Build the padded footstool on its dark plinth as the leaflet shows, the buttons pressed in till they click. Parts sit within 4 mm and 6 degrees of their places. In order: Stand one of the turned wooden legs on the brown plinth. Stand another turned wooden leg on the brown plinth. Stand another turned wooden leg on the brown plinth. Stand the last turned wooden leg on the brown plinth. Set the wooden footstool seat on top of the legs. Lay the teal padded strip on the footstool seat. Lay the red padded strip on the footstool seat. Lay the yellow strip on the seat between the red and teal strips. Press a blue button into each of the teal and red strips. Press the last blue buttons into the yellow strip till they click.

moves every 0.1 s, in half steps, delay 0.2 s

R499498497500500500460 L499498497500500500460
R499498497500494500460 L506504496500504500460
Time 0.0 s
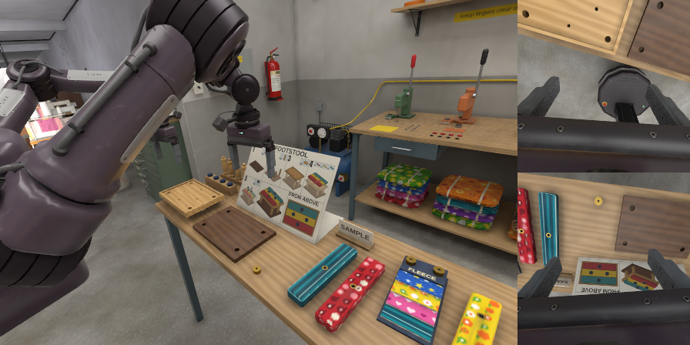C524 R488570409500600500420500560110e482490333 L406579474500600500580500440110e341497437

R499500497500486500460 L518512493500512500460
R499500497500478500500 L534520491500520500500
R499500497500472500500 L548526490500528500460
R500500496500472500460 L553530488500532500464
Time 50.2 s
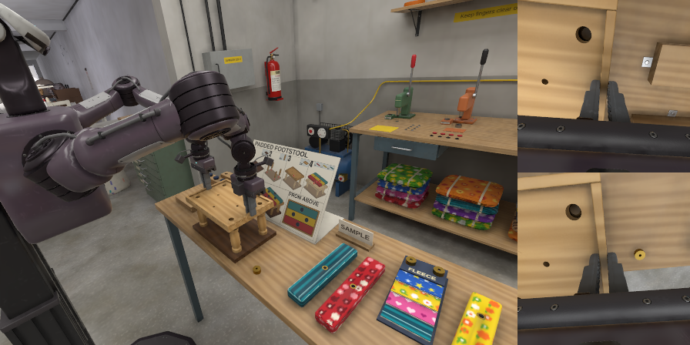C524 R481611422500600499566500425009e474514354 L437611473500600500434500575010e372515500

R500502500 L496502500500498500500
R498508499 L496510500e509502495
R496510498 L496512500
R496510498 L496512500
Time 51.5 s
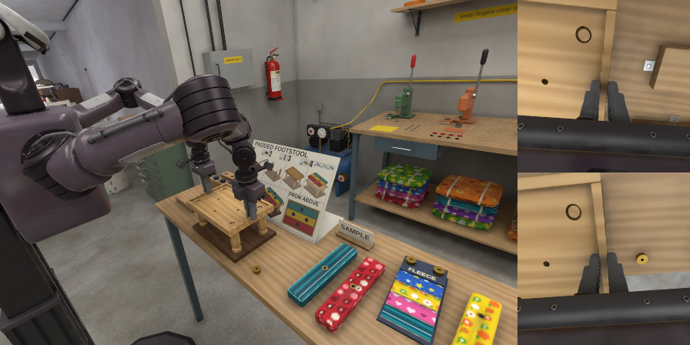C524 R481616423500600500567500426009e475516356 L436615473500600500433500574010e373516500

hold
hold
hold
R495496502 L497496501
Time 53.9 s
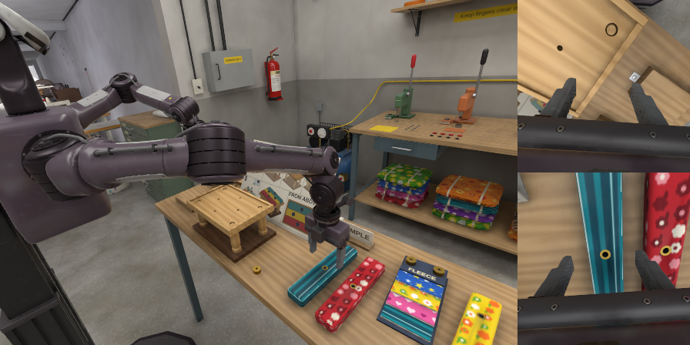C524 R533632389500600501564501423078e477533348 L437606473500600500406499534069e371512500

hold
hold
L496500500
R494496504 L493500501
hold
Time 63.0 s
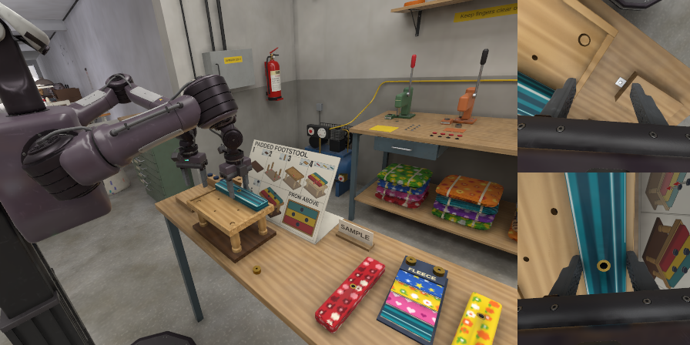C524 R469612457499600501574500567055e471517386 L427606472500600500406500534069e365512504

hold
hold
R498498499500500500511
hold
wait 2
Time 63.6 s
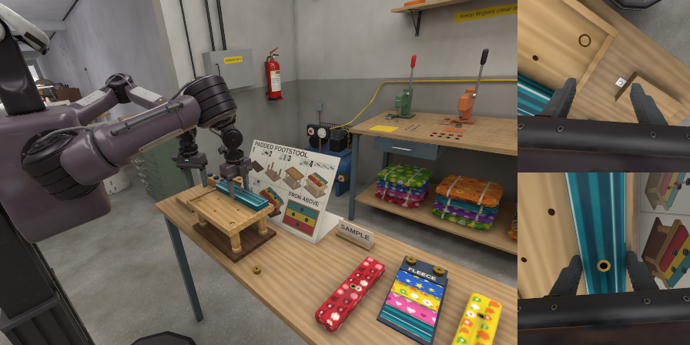C524 R470612457500600500574500567055e470517387 L427606472500600500406500534069e365512504

hold
hold
R496490498 L504490491
R496472498 L517476477
R501456498500504500512 L526468465499500497500e526476470
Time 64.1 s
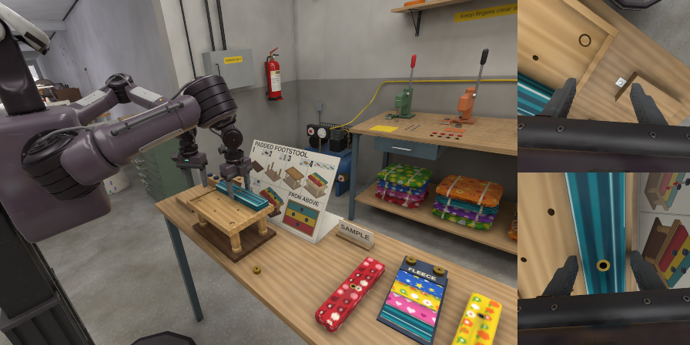C524 R470612457500600500574500567066e470517387 L427606472500600500406500534069e365512504

R507446494500514500500e488464497 L529466462e525464463
R514454493500532500500e488464497 L523472473e522474470
R520472493500554500500 L508486486500500500500
R524490495500570500500e499500502 L499496497
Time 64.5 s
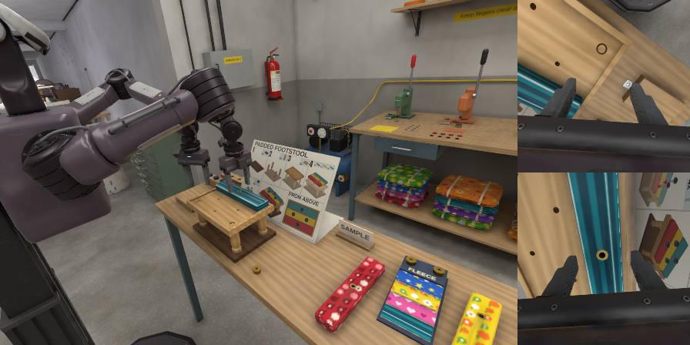C524 R471604457500600500577500563072e469512386 L432601466500600500406501534069e369507499

R528496495500574500500e497498501
R529494493500574500500
R527492492500572500500e501504503
R524494491498564499500e498496506
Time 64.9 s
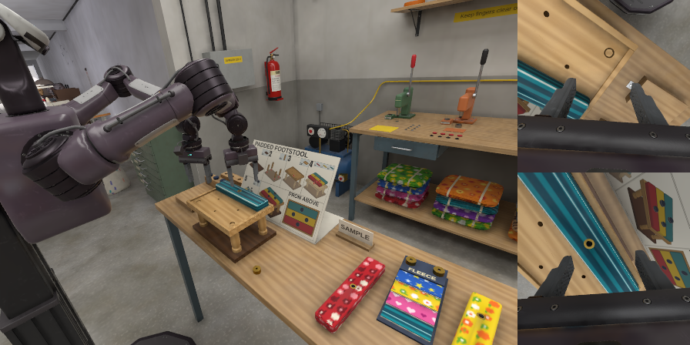C524 R477600456500600500599500513078e469510383 L434599465500600500406500534069e371505497

R518494493499550497500e498498506
R511498496501534498500
hold
hold
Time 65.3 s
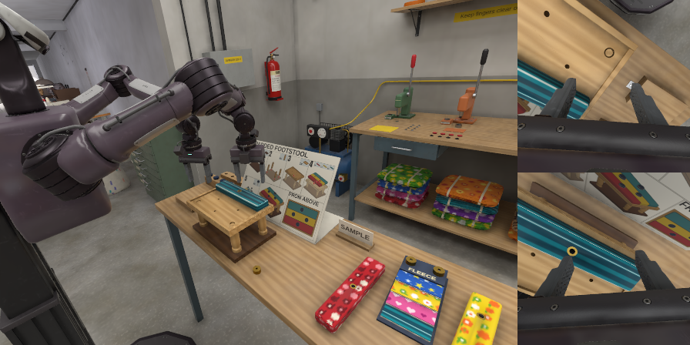C524 R483599454500600500595500469078e469510383 L434599464500600500406500534069e371505497

R498498499
hold
B501498498
B506493493
B512486487
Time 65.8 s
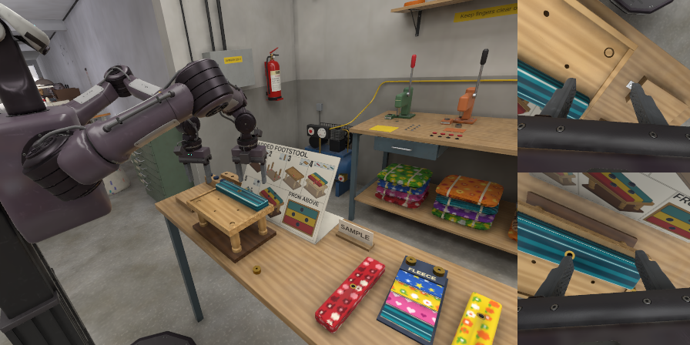C524 R483599454500600501594500466078e469510383 L434599464500600500406500534069e371505497

B519478480
B524470473
B529464467
B533459462
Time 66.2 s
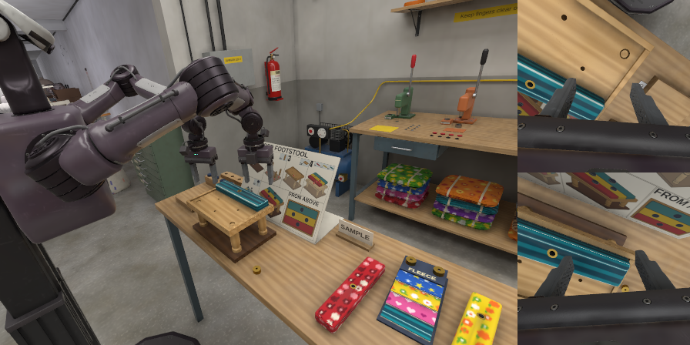C524 R495599447501600500592499462078e480510374 L446599460501600499408501539069e389505494

B537454458
R494496498500500500500 B539451455
B540449453
B541448452
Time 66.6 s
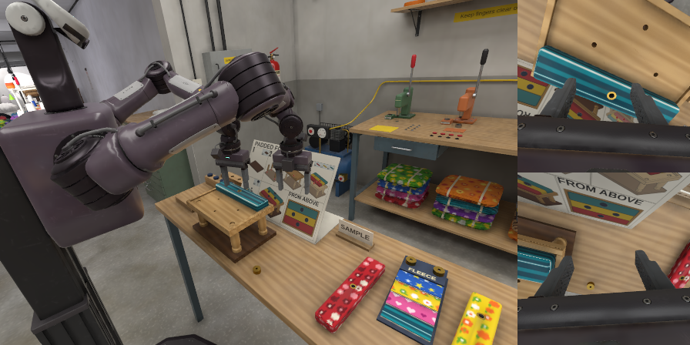C524 R525599425501600500587500451078e502510353 L478599443500600499413501550069e427505484

B541448453
B540449454
B538451455
B535455458
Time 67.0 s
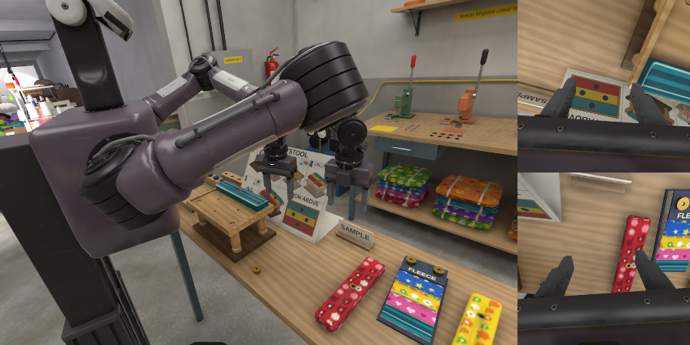C524 R554599397500600500580500440078e519510333 L509599421500600500420500560069e458505471

B532460463
B528466469
B523472474
B517479480
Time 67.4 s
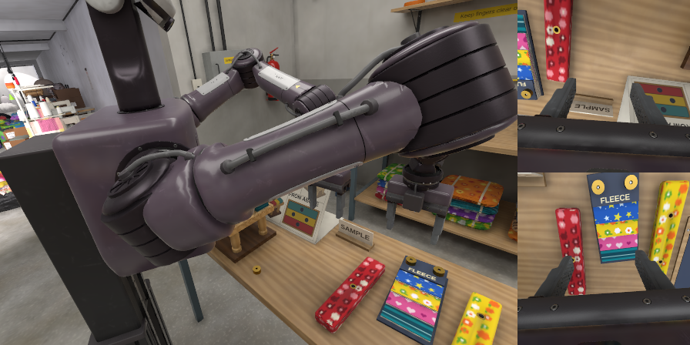C524 R580599362500600500571500429078e538510301 L540599392500600500430500571069e499505448

B511487488
B505495495
R494496504
hold
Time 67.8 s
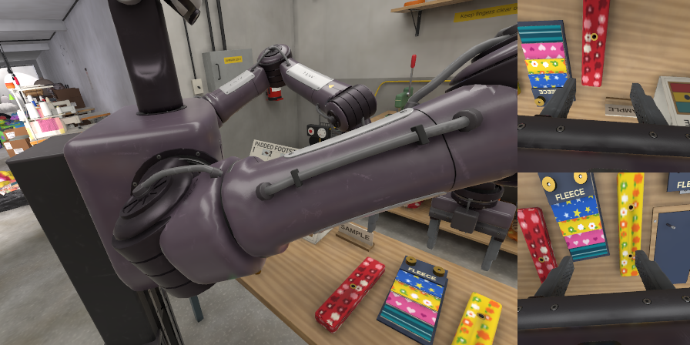C524 R588599349500600500567500426078e542510293 L550599381500600500433500575069e509505441

hold
hold
hold
hold
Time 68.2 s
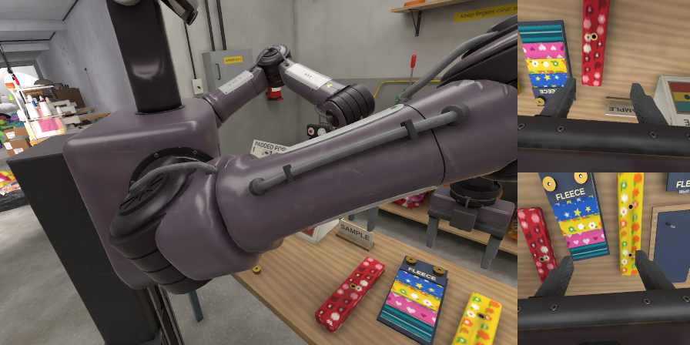C524 R588598350501600500567500426078e542510293 L549599382500600499433501575069e509505440

hold
hold
hold
R501520492 L494524493
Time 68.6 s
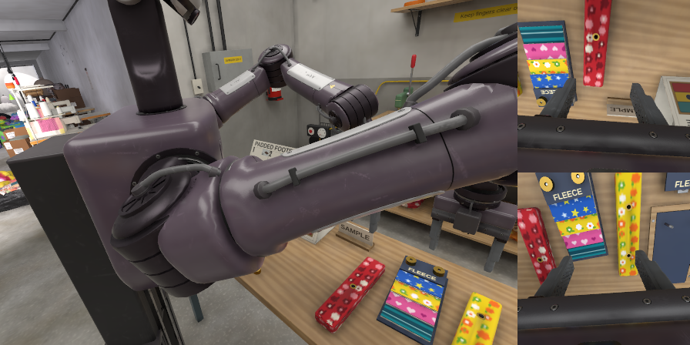C524 R589599349500600500567500426078e542510293 L550599381500600500434500575069e510505440

R509546480 L493552482
R513564471 L491572475
R513572469 L490580472
R512574468 L487582470
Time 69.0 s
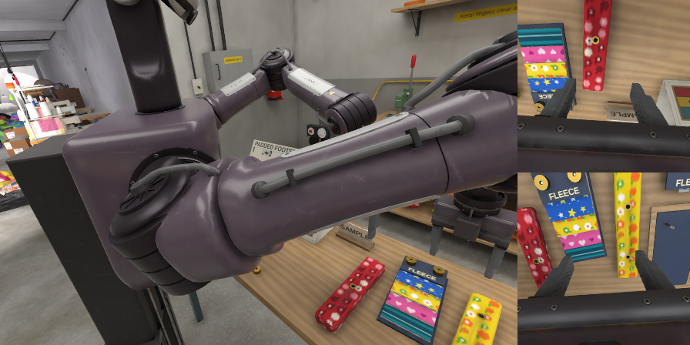C524 R589604347500600500567500426078e543513292 L549604379500600500433500575069e512509439

R512572468 L486580472
R512572468 L487578475e520546463
R511572470 L490574478
R507562479e508550506 L495560487
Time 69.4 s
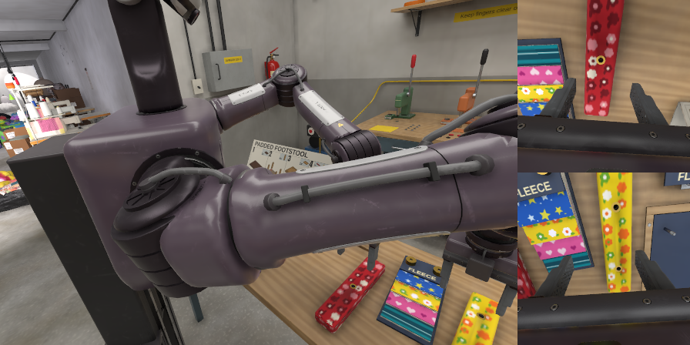C524 R593620340500600500567500426078e545521290 L547623373500600500434500575069e517519433

R502554490 L497550497
R499544497 L497544503
R497534503 L497536503
R497518503 L497520503
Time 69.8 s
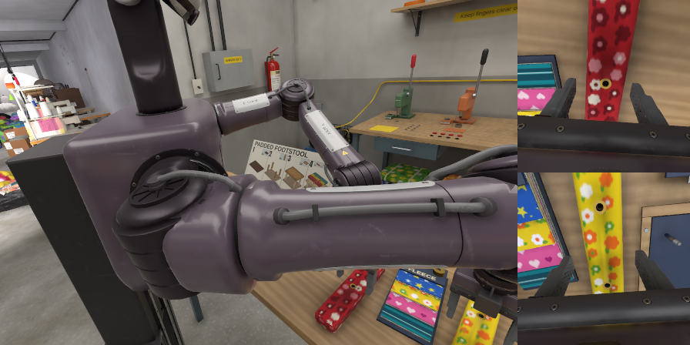C524 R595637335500600500567500426078e547532290 L546639369500600500433500575069e520529427

hold
hold
hold
R497498501
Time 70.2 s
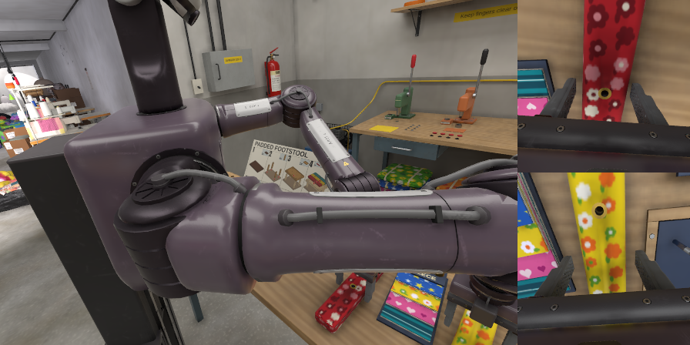C524 R595640335500600500567500426078e547533290 L546643370500600500433500575069e520531426

hold
hold
R498498504
hold
hold
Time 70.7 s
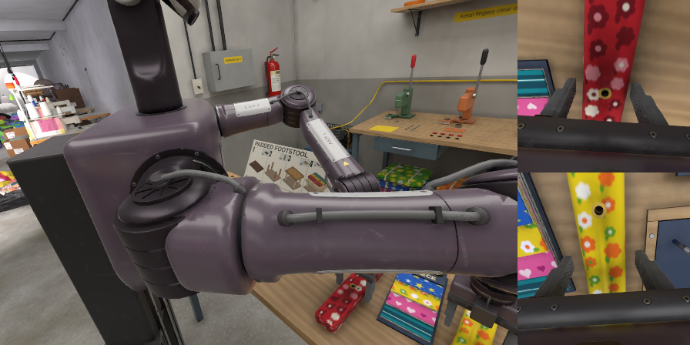C524 R595640335500600500567500426078e547533290 L546642370500600500434500575069e520531427

hold
L498500504502502501500
R496498500500500500464 L498500506502502501473
hold
L498498504
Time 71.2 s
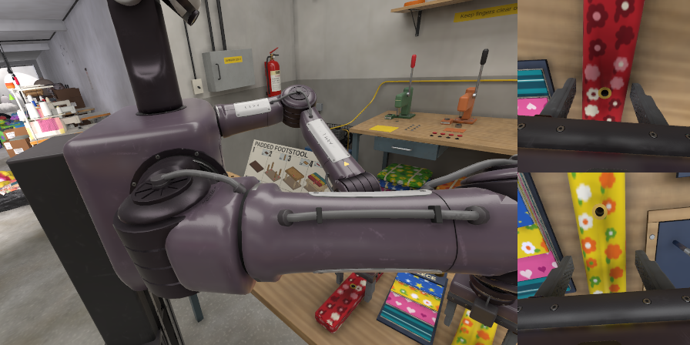C524 R595640335500600500567500426078e547533291 L546643370500600500434500575069e521531426

hold
hold
R497498501
R497494501 L497496501
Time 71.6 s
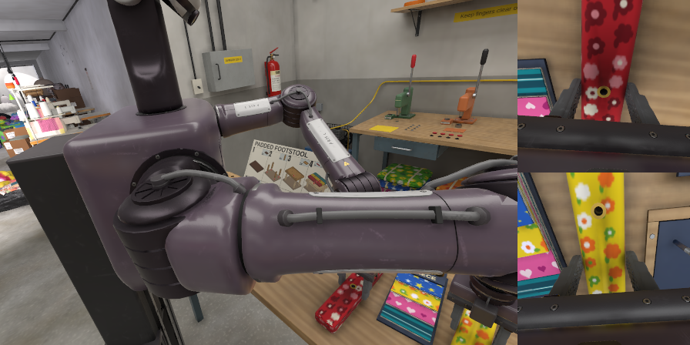C524 R595640335500600500567500426054e547533291 L546642370500600500434499575055e521531426

R497476501 L497480501
R497452501 L497458501
R495428502 L495438502
R491414505498496499500 L495426502500498500500
